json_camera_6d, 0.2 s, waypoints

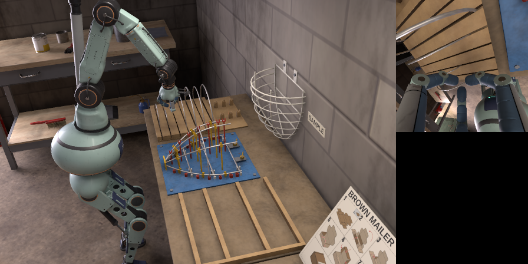R -136 -123 1959, 1 62 79, -65 60 -47, 15, tips 0 -16 133, 13 7 133, -14 8 132. Base. Camera 1871, -7 -85 -53
{"arm": {"position": [-0.136, -0.123, 1.959], "rotation": [0.760, 0.509, -0.405, -0.650, 0.600, -0.466], "gripper": 0.015, "thumb": [0.000, -0.016, 0.133], "index": [0.013, 0.007, 0.133], "middle": [-0.014, 0.008, 0.132]}, "base": [0.000, 0.000, 0.000]}

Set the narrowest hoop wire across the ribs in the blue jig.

{"arm": {"position": [-0.155, -0.131, 2.001], "rotation": [0.526, 0.669, -0.526, -0.850, 0.415, -0.324], "gripper": 0.015, "thumb": [0.000, -0.016, 0.133], "index": [0.013, 0.007, 0.132], "middle": [-0.014, 0.008, 0.132]}, "base": [0.000, 0.000, 0.000]}
